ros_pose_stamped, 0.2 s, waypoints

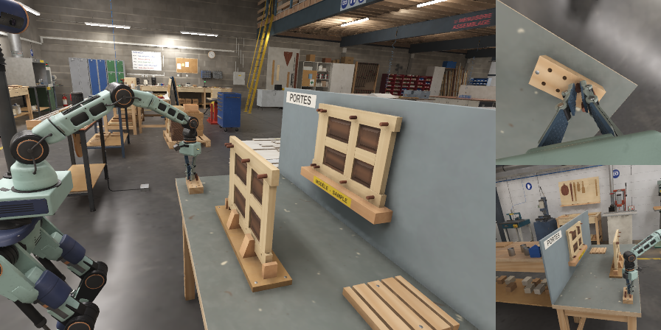R 614 258 61, 0 0 -100, -71 71 0, 12. Base. Camera 463 -1147 564, 30 91 -30, 95 -30 4
pose: {position: {x: 0.6137, y: 0.2580, z: 0.0610}, orientation: {x: 0.384, y: -0.923, z: -0.002, w: 0.001}}
gripper: {position: 0.0115}
base: {forward: 0.0000, left: 0.0000, turn_left: 0.000}

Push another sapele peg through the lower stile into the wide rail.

pose: {position: {x: 0.6135, y: 0.2575, z: 0.0962}, orientation: {x: 0.384, y: -0.923, z: -0.002, w: 0.000}}
gripper: {position: 0.0000}
base: {forward: -0.0006, left: 0.0003, turn_left: 0.000}
